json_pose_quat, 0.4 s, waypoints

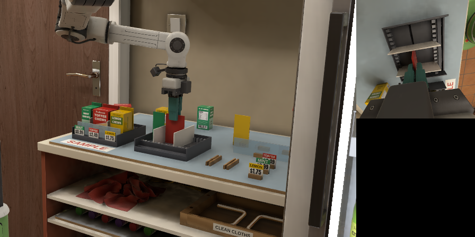R 695 -33 116, 0 0 -100, -100 -1 0, 8. Base. Camera -579 -747 436, 85 47 -22, 49 -87 4
{"arm": {"position": [0.695, -0.033, 0.116], "rotation": [0.001, -0.710, 0.704, 0.001], "gripper": 0.008}, "base": [0.000, 0.000, 0.000]}

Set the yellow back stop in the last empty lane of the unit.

{"arm": {"position": [0.705, -0.050, 0.176], "rotation": [0.003, -0.707, 0.707, -0.001], "gripper": 0.016}}
